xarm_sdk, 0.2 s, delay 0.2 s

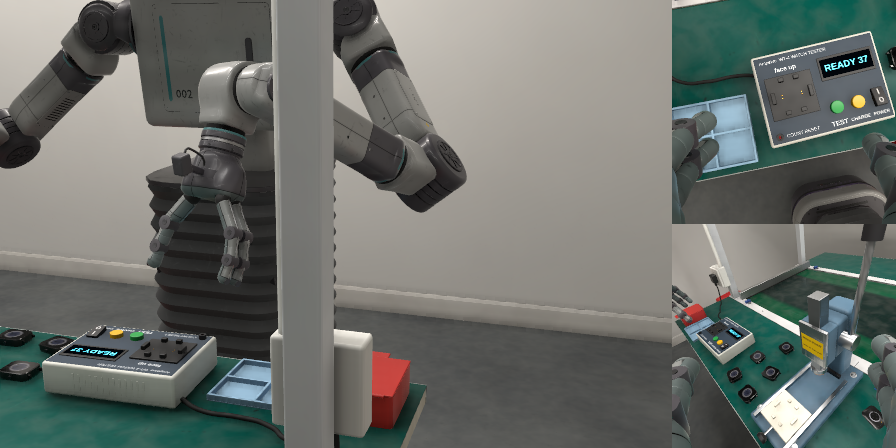R 596 -302 275, 59 73 -35, 75 -65 -10, 126, tips 0 -75 146, 12 74 147, -12 74 147. L 600 201 150, 39 -9 -92, -24 -97 0, 112, tips 0 70 146, 12 -59 148, -12 -59 148. Camera 1426 651 440, -92 -29 -25, -30 95 0
right.set_servo_cartesian([596.1, -302.2, 275.1, -164.4, -68.6, 34.6])
right.set_gripper_position(850)
right.move_thumb(0.0, -74.9, 145.6)
right.move_index(11.5, 73.6, 146.7)
right.move_middle(-11.5, 73.6, 146.7)
left.set_servo_cartesian([599.8, 201.0, 150.4, -179.8, -23.4, -13.9])
left.set_gripper_position(755)
left.move_thumb(0.0, 69.9, 146.0)
left.move_index(11.5, -59.1, 148.2)
left.move_middle(-11.5, -59.1, 148.2)

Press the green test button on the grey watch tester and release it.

right.set_servo_cartesian([595.8, -302.1, 275.2, -164.6, -68.6, 34.8])
left.set_servo_cartesian([532.3, 217.9, 190.8, -179.9, -23.1, -13.9])
left.set_gripper_position(850)
left.move_thumb(0.0, 75.6, 145.0)
left.move_index(11.5, -74.3, 146.9)
left.move_middle(-11.5, -74.3, 146.9)
